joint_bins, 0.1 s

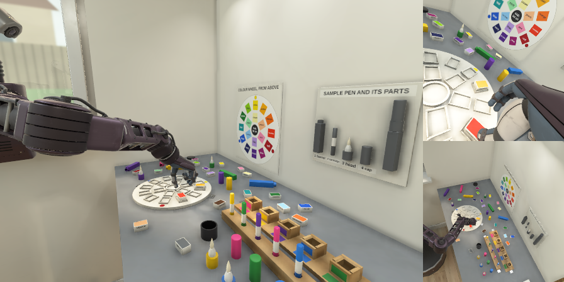R joints 80 73 -96 110 55 -46 59, 504 -291 71, 3 14 -99, 100 -8 2, 36, tips 13 15 105, 20 64 105, 5 64 105, -8 34 56, -18 33 50. Torso joints 620. Base. Camera 168 -892 349, 60 78 -19, 79 -61 -1

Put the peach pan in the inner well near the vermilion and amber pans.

129 134 127 129 141 134 103 116 128 128 128 128 128 128 128 128 128 128 128 128 128 128 128 128 128 128 128
